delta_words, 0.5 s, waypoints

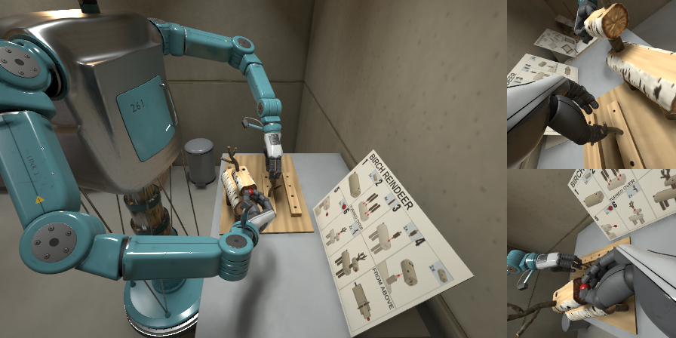R 0 447 495, -32 0 95, 82 50 27, 8, tips 15 34 123, 23 56 124, 7 59 125. L 67 516 693, -3 100 -4, -28 3 96, 34, tips 15 -23 124, 24 -72 126, 7 -72 125. Base. Camera 1460, 1 59 81, 100 -1 0

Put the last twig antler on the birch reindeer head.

R right 0 close 8t502517494i498491496m500492496 L right 1 down 94 near 1 tipaway 0 close 1t500500500 B500500500
